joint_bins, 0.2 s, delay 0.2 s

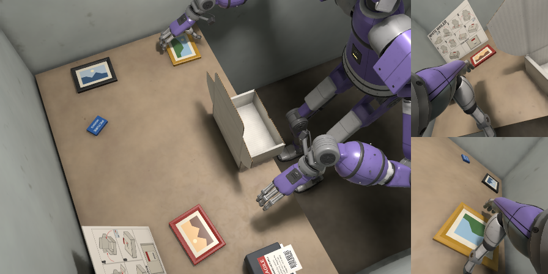R joints 28 49 -2 85 48 -54 1, 501 -452 830, 2 0 -100, 100 -6 2, 96, tips 15 -32 111, 21 124 112, 4 124 113, -13 125 110. L joints 31 51 -18 124 27 -80 46, 457 277 909, 1 0 -100, -99 -16 -2, 96, tips 15 37 107, 21 -130 107, 4 -130 108, -13 -130 104. Torso joints 466. Base. Camera 835 549 2092, -18 -41 -90, -91 41 0

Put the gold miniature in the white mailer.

128 127 127 125 127 131 127 255 128 128 129 128 127 129 128 127 129 128 128 128 128 128 128 128 128 128 128 255 128 128 128 128 128 128 128 128 128 128 128 128 128 128 128 128
